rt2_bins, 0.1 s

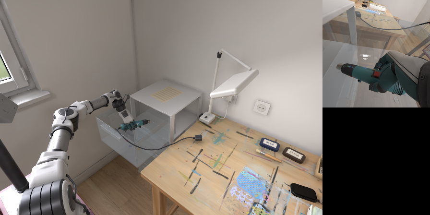R 900 265 87, 33 2 -94, -32 -94 -13, 38, tips 15 16 124, 22 69 126, 4 69 124, -12 68 121. Camera 263 -531 902, 63 54 -56, 65 -76 0

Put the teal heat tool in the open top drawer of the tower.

0 134 123 119 127 128 130 192 128 128 128 128 128 128 128 128 128 128 128 128
